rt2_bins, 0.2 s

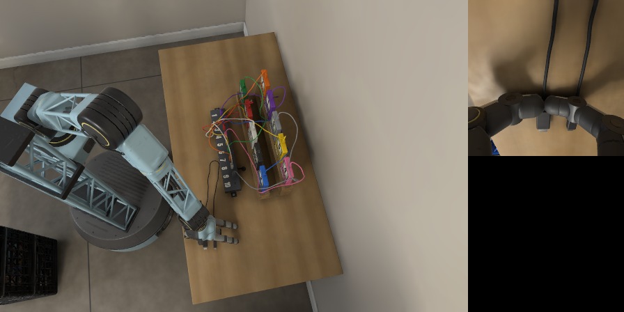R -64 -637 3, -9 -11 -99, 44 -90 6, 0, tips 0 -14 156, 30 123 159, 0 8 159, -30 122 159. Base. Camera -185 -818 1420, 32 14 -94, 39 -92 0

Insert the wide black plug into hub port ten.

0 128 128 131 128 128 128 255 128 128 128 128 127 129 128 128 128 128 125 130 128 128 128
